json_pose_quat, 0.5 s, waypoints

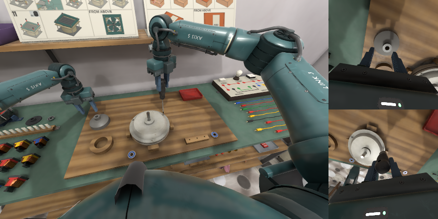R 516 -101 254, 0 -1 -100, 51 -86 1, 33. L 584 273 119, 1 0 -100, 9 -100 0, 50. Base. Camera 109 -18 518, 70 -16 -70, -22 -98 0
{"right": {"position": [0.516, -0.101, 0.254], "rotation": [0.003, 0.964, 0.265, -0.001], "gripper": 0.033}, "left": {"position": [0.584, 0.273, 0.119], "rotation": [0.002, 0.999, 0.045, 0.004], "gripper": 0.050}, "base": [0.000, 0.000, 0.000]}

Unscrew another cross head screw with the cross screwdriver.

{"right": {"position": [0.517, -0.088, 0.279], "rotation": [0.003, 0.980, -0.200, 0.001], "gripper": 0.024}, "left": {"rotation": [0.001, 0.999, 0.045, 0.001]}}
